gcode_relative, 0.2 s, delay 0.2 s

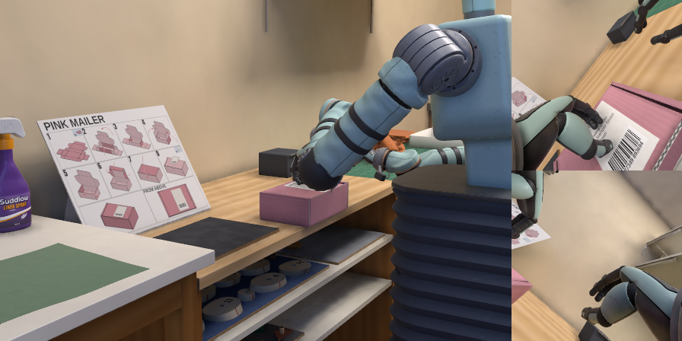R 468 -232 871, 88 5 -47, 47 -5 88, 20, tips 13 23 105, 18 55 105, 4 56 105. L 459 -51 841, 2 0 -100, -98 18 -2, 28, tips 12 -19 104, 18 -59 105, 4 -59 105. Base. Camera -341 1462 1196, 52 -83 -19, -85 -53 0

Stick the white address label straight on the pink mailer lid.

T1 G91 G1 X0.2 Y0.6 Z-0.2 A0.0 B0.0 C0.0 S20.8
T2 G91 G1 X0.0 Y0.0 Z0.0 A0.0 B0.0 C0.0 S29.3
T2 M100 (index) -0.1 -1.0 1.0
